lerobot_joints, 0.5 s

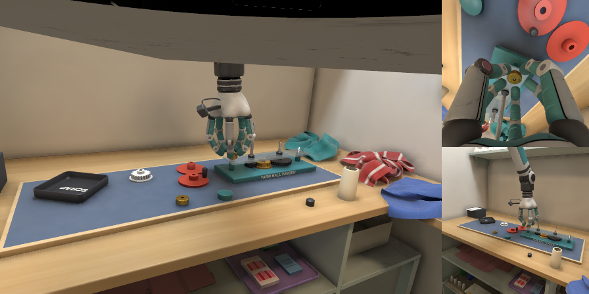R joints -11 58 85 -9 37 26, 658 96 87, 4 -9 -100, 99 -13 5, 34, tips 0 -25 147, 23 -7 146, 15 20 146, -14 20 146, -23 -8 147. Torso joints 861. Camera -28 181 289, 96 -8 -27, -7 -100 5
{"j1.pos": -11.2, "j2.pos": 57.6, "j3.pos": 84.6, "j4.pos": -8.8, "j5.pos": 36.8, "j6.pos": 25.8, "grip.pos": 21, "thumb_x.pos": 0.0, "thumb_y.pos": -24.7, "thumb_z.pos": 146.6, "index_x.pos": 23.3, "index_y.pos": -7.4, "index_z.pos": 146.5, "middle_x.pos": 14.8, "middle_y.pos": 20.0, "middle_z.pos": 146.3, "ring_x.pos": -14.5, "ring_y.pos": 20.2, "ring_z.pos": 146.4, "little_x.pos": -23.2, "little_y.pos": -7.6, "little_z.pos": 146.5, "t1.pos": 861.2}

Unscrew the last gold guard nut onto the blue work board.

{"j1.pos": -11.2, "j2.pos": 57.4, "j3.pos": 84.7, "j4.pos": -8.7, "j5.pos": 36.7, "j6.pos": 86.3, "grip.pos": 21, "thumb_x.pos": 0.0, "thumb_y.pos": -24.3, "thumb_z.pos": 146.8, "index_x.pos": 23.4, "index_y.pos": -7.4, "index_z.pos": 146.4, "middle_x.pos": 15.0, "middle_y.pos": 19.6, "middle_z.pos": 146.2, "ring_x.pos": -14.0, "ring_y.pos": 19.5, "ring_z.pos": 146.6, "little_x.pos": -22.7, "little_y.pos": -7.3, "little_z.pos": 145.9, "t1.pos": 861.2}
